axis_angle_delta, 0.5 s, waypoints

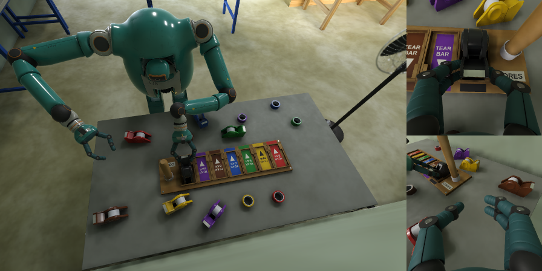R 507 -268 137, 63 60 -50, 68 -73 0, 37, tips 0 -28 146, 12 26 146, -12 27 147. L 560 58 52, 68 -1 -73, -1 -100 0, 39, tips 0 28 145, 12 -28 146, -12 -28 146. Base. Camera 915 56 879, -49 12 -87, 19 98 3

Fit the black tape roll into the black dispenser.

right position: 0.0 0.0 -0.1; gripper: 3.8; thumb: 0.0 -0.1 -0.1; index: 0.0 -0.1 0.0; middle: 0.0 0.0 0.0
left position: -0.1 0.0 -0.6; rotation: -0.75 0.57 -0.32 0.1; gripper: 4.4; thumb: 0.0 0.2 0.0; index: 0.0 -0.2 0.0; middle: 0.0 -0.3 0.0
base: 0.0 0.0 0.0
